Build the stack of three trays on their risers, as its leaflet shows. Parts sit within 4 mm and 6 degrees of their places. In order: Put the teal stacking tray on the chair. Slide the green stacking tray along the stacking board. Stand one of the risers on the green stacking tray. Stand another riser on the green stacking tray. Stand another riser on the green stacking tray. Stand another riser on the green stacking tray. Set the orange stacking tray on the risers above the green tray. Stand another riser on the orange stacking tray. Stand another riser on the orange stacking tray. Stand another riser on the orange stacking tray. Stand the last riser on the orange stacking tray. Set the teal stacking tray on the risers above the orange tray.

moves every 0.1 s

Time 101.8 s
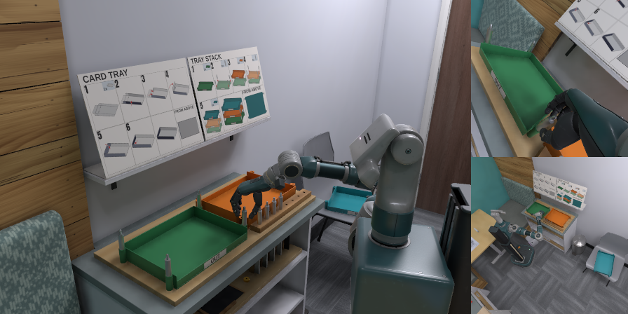C521 R506664550483599501403483517028t515525624i522568625m504568626r487569621l473571610e619636548

R499475498500501500500
R493467498501504501500
R487466497502508502500
R479476495502513502500
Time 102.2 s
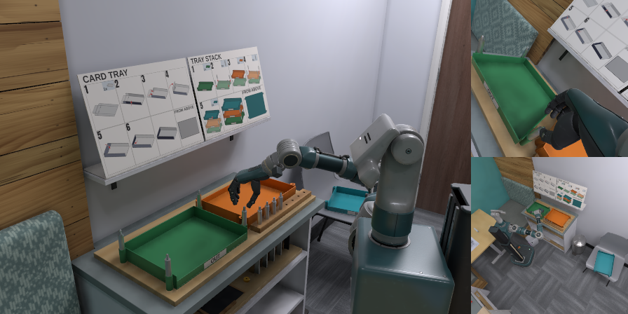C521 R503653549482598504404481523028t515525624i522568625m504568626r487569621l473571610e615634550

R474488494502516503500
R471495493503518504500
R470497493504518504500
R469496493504518504500
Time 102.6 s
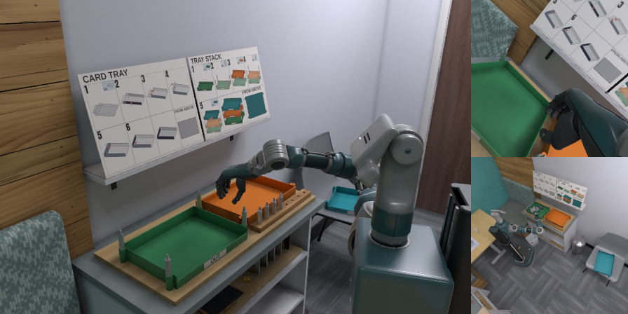C521 R492649548479597512414476544028t515525624i522568625m504568626r487569621l473571610e601628554

R469496494503519504500
R470496494503519504500
R470497493503519504500e452485499
R470497493503519504500
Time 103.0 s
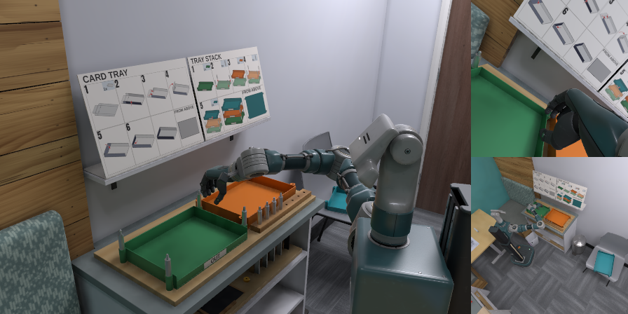C521 R478648546479595522430469565028t515525624i522568625m504568626r487569621l473571610e581623556

R470496493504518504500
R473497494503516503500
R477497495503514503500
R483497496502511503500
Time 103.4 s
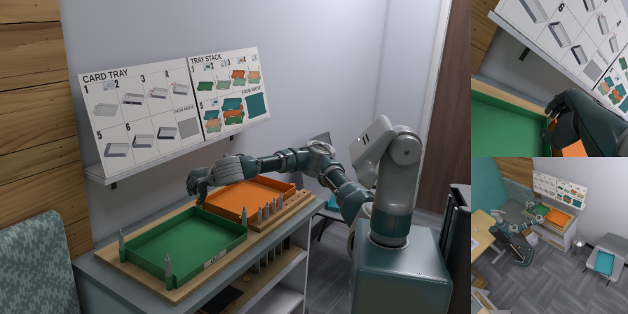C521 R467647545480593531449463578028t515525624i522568625m504568626r487569621l473571610e561618552

R488498497502508502500
R494499498
hold
R501499499500500500500
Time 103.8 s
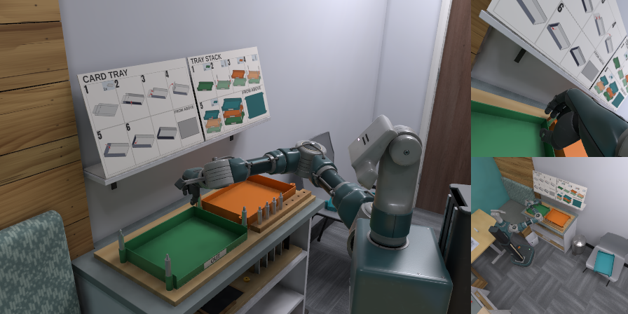C521 R463647544481592534455461580028t515525624i522568625m504568626r487569621l473571610e556617550

hold
B499500499
B495504489
B486512472
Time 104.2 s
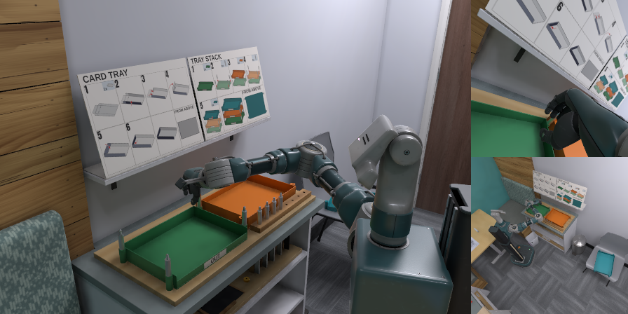C521 R464647545482592534456461581028t515525624i522568625m504568626r487569621l473571610e557617550

B478521454
B472526444
B472526443
B477521453
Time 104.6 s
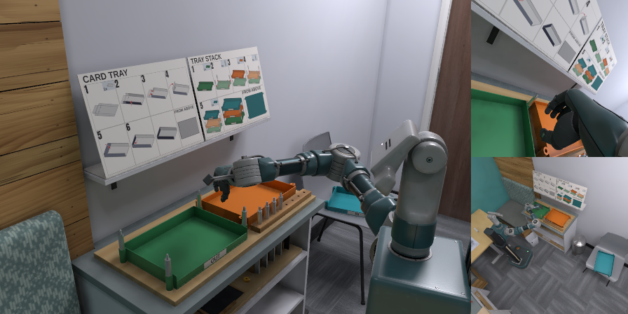C521 R491646549487592537468461586028t515525624i522568625m504568626r487569621l473571610e583617541

B486513471
hold
hold
hold
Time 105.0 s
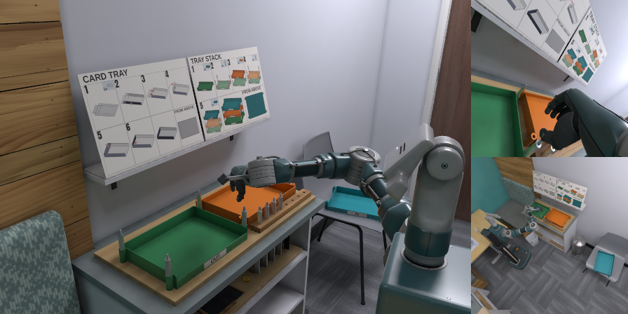C521 R499647550489592537473461588028t515525624i522568625m504568626r487569621l473571610e591617537

hold
hold
hold
hold
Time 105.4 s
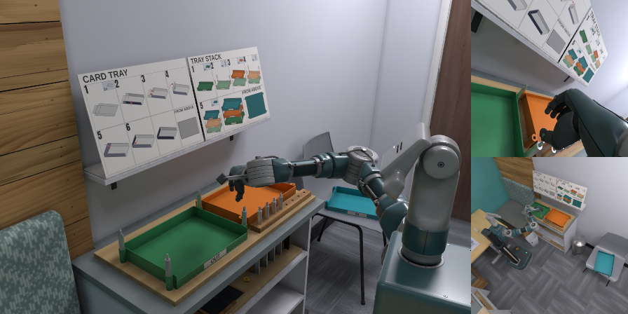C521 R499646550489592537473461588028t515525624i522568625m504568626r487569621l473571610e591617537

hold
R494503508501503500500
R487506519502507500500
R479510530503511500500
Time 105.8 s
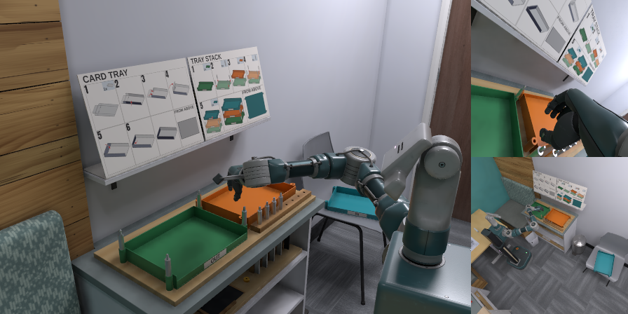C521 R497648554490592539477460589028t515525624i522568625m504568626r487569621l473571610e588618537

R475512537505514500500
R474514540505515500500e459503489
R475514539506516500500
R479512534506517500500
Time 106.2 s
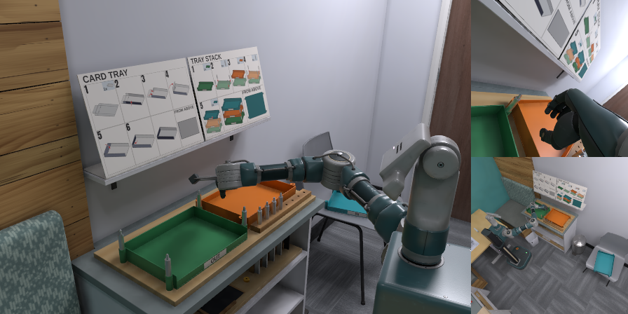C521 R488653569499590544493456589028t515525624i522568625m504568626r487569621l473571610e572619533

R484512526506518500500
R492509517506519500500
R499507509507518500500
R504505502506517500500
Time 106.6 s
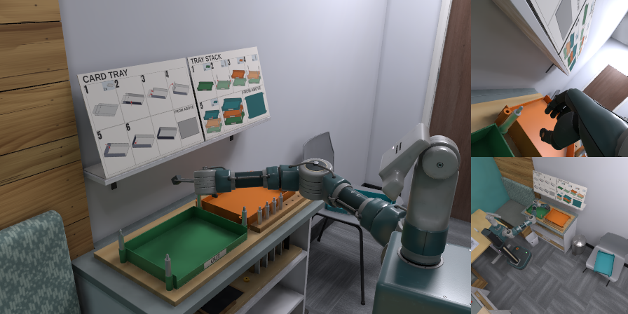C521 R483658579513585551518448583028t515525624i522568625m504568626r487569621l473571610e556624525

R507504498506517500500
R507504495505515500500
R506504495504512500500
R505508497503508500500
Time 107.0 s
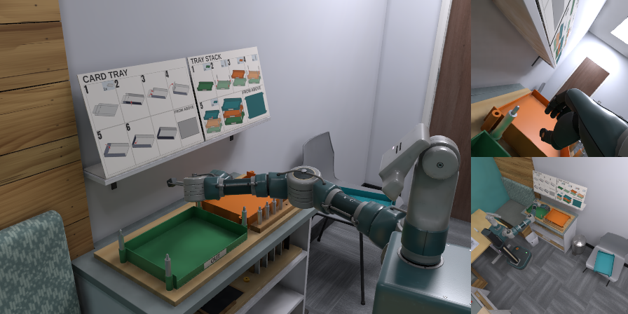C521 R486660579524582552535442574028t515525624i522568625m504568626r487569621l473571610e548627519

R503513498502505500500
R502510499
hold
hold
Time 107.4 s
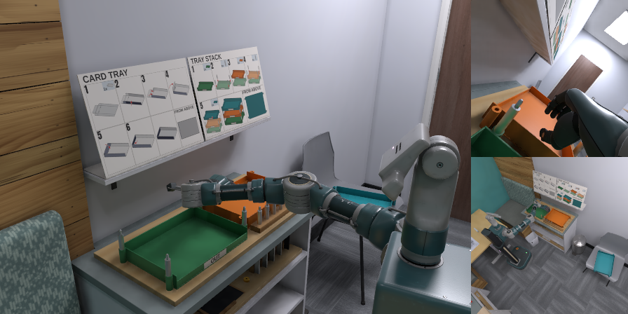C521 R486664579527581553538441571028t515525624i522568625m504568626r487569621l473571610e546630518

hold
hold
R500500497t500506500i499496500m500494499r500496500l500495500
R499501496
R499504496i500496500r500496500l500495500
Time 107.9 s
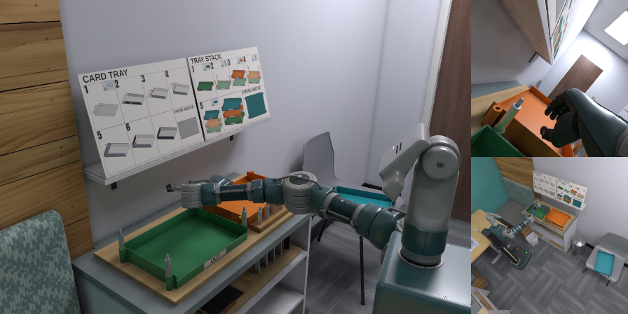C521 R486664578527581553538441571019t515530624i521565625m504563625r487565621l473567610e546630518

R500506497t501503499i500499500m500499500r500498500
R501510498t501509498i500496499m500498500
R501513498t500501500i500499500m501500500
R501515498t500505499i500497500m500499500e498507497
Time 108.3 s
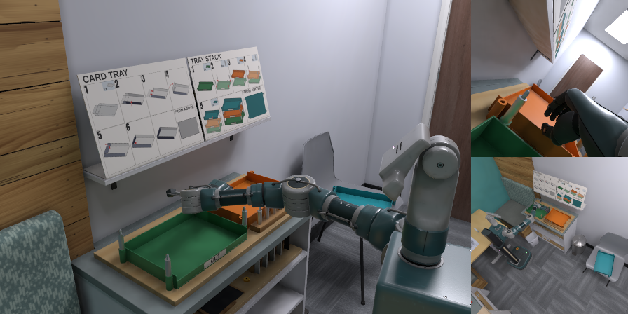C521 R486669578527581552538441571013t515535623i521562625m504562625r487564621l473565610e545632517

R501515498500499500500t499496501i500501500m500501500e497506498
R502510500
R503507502t500496501i500501500
R506504505
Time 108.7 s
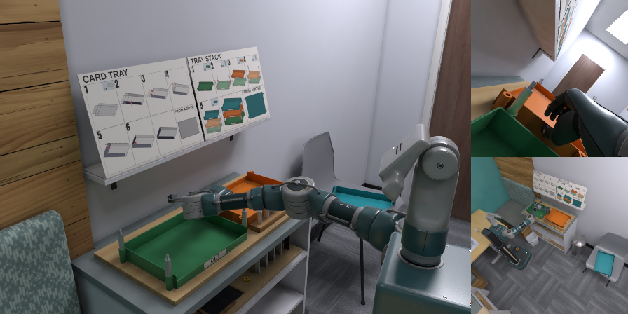C521 R486674579526581553537441572016t515532624i521563625m504563625r487564621l473565610e545634517

R508502508
R510501511
R511503512
R512505512
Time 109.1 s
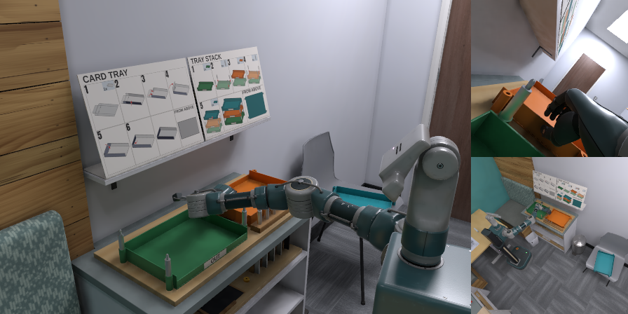C521 R490675583526581553537441572017t515531624i521563625m504563625r487564621l473565610e548634520

R511508511
R509510509
R507510506
R504508503
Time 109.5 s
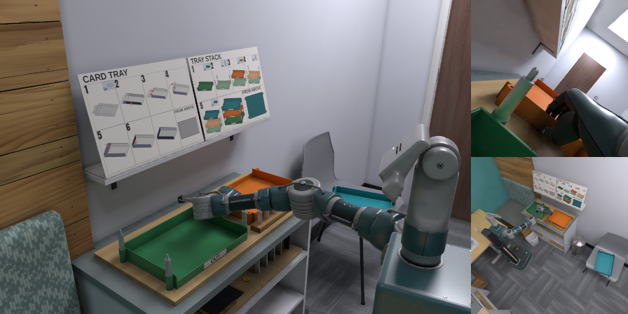C521 R493679587526581553537441572017t515531624i521563625m504563625r487564621l473565610e551636522

R503507501t499500500
hold
R501501499
hold
hold
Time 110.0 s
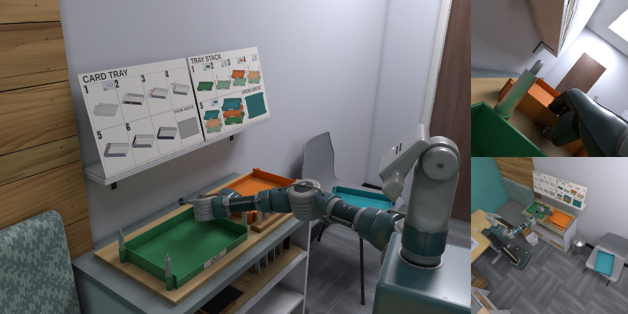C521 R494681588526581553537441572017t515531624i521563625m504563625r487564621l473565610e551638522

Ri500499500m500498500r500498500l500496500
Ri500496500m500496500r500496500l500494500
Rm500496500r500496500
Ri500496500m500496500r500496500l500494500
Ri500496500m500496500r500496500l500494500
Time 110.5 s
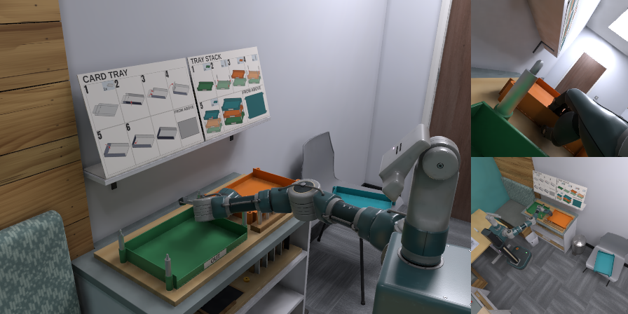C521 R494681588526581553537441572013t515531624i521559625m504559625r487560621l473559610e551638522

Ri500496500m500496500r500496500l500494500
Ri500496500m500495500r500495500
Ri500501500m500495500r500495500
Rt501501500i500499500m500498500r500495500
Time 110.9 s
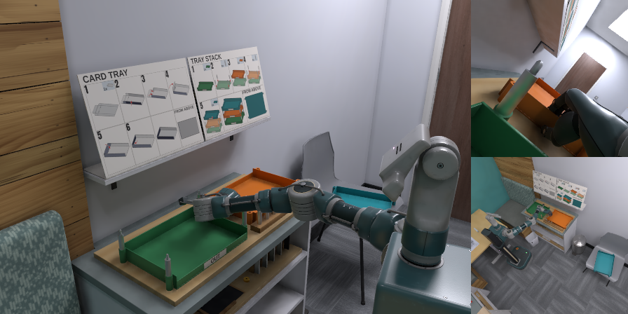C521 R494681588526581553537441572009t514531624i521557626m504553625r487554621l473553610e551638522

Rt501510497i500495498m500500499r500496500l500499500
Rt502519494i499489496m500498498
Rt503524491i499486494m500496497
R501498499t502522492i499488495l500499499
